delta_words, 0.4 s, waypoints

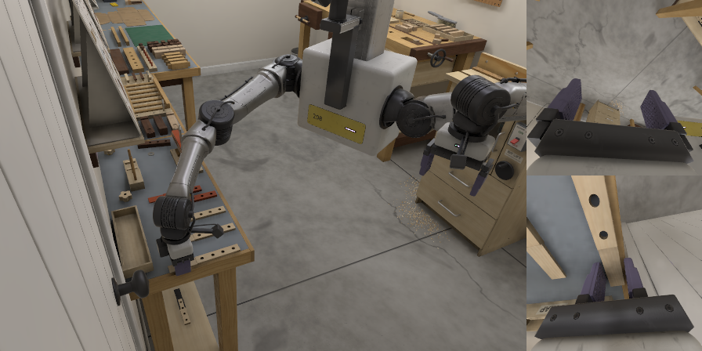R -193 771 672, 0 100 0, 42 0 -91, 32. L 402 468 654, 0 100 0, -76 0 65, 94. Base. Camera 784, 1 59 81, 100 -2 0

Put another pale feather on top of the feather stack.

R right 0 tipaway 0 close 32 L right 0 B500500500
